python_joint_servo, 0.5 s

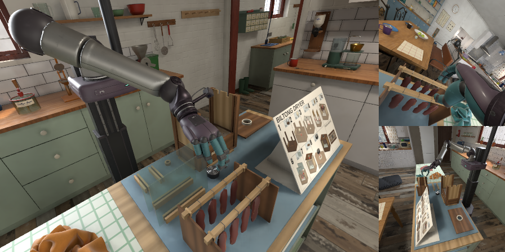R joints 31 75 60 91 37 -52 -75, 719 55 268, 34 -4 -94, 92 -16 35, 37, tips 15 21 125, 24 73 126, 7 73 125, -10 40 66, -21 40 59. Torso joints 947. Base. Camera 969 -214 597, -68 53 -51, 65 76 -8
arm.servo_j([0.541, 1.303, 1.047, 1.595, 0.645, -0.899, -1.313])
arm.gripper.move(0.037)
arm.move_thumb(0.015, 0.021, 0.125)
arm.move_index(0.024, 0.073, 0.126)
arm.move_middle(0.007, 0.073, 0.125)
arm.move_ring(-0.010, 0.040, 0.066)
arm.move_little(-0.021, 0.040, 0.059)
torso.move(0.947)
base.move(0.000, 0.000, 0.000)

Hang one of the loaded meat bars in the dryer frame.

arm.servo_j([0.557, 1.440, 0.990, 1.539, 0.382, -0.754, -1.287])
arm.move_thumb(0.015, 0.020, 0.125)
arm.move_ring(-0.010, 0.040, 0.065)
